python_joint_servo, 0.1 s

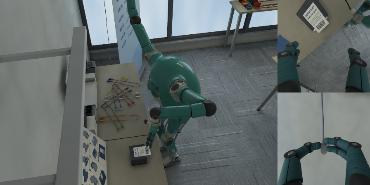R joints 10 127 119 35 60 -105 -114, 296 -636 1547, 98 -4 -20, 4 100 -1, 9, tips 0 -15 130, 12 8 130, -12 13 131. L joints 83 122 -60 126 -68 82 -122, 332 422 995, 1 1 -100, -86 -51 -1, 126, tips 0 75 145, 12 -74 147, -12 -74 147. Torso joints 431. Base. Camera 741 1295 2312, -25 -68 -69, -92 38 -5
right.servo_j([0.167, 2.212, 2.085, 0.606, 1.042, -1.833, -1.987])
right.gripper.move(0.009)
right.move_thumb(0.000, -0.015, 0.130)
right.move_index(0.012, 0.008, 0.130)
right.move_middle(-0.012, 0.013, 0.131)
left.servo_j([1.446, 2.127, -1.043, 2.199, -1.192, 1.431, -2.122])
left.gripper.move(0.126)
left.move_thumb(0.000, 0.075, 0.145)
left.move_index(0.012, -0.074, 0.147)
left.move_middle(-0.012, -0.074, 0.147)
torso.move(0.431)
base.move(0.000, 0.000, 0.000)

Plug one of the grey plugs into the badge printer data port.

right.servo_j([0.169, 2.212, 2.084, 0.600, 1.040, -1.831, -1.991])
right.gripper.move(0.000)
right.move_thumb(0.000, -0.003, 0.123)
right.move_index(0.012, 0.000, 0.126)
right.move_middle(-0.012, 0.002, 0.126)
left.servo_j([1.447, 2.125, -1.041, 2.200, -1.192, 1.433, -2.118])
base.move(0.000, -0.001, 0.003)
